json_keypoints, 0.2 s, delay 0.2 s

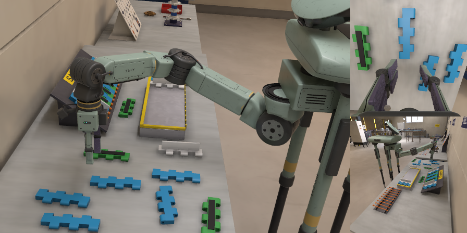R 776 127 116, -1 0 -100, -4 100 0, 48. Base. Camera 572 1105 769, -2 -88 -47, -100 -1 7
{"arm": {"points": [778.1, 127.4, 236.3, 777.7, 93.3, 116.3, 775.2, 161.2, 116.3]}, "base": [0.0, 0.0, 0.000]}

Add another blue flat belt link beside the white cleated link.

{"arm": {"points": [843.4, 187.1, 204.0, 841.9, 153.5, 83.9, 845.9, 221.3, 84.1]}, "base": [0.0, -0.2, 0.000]}
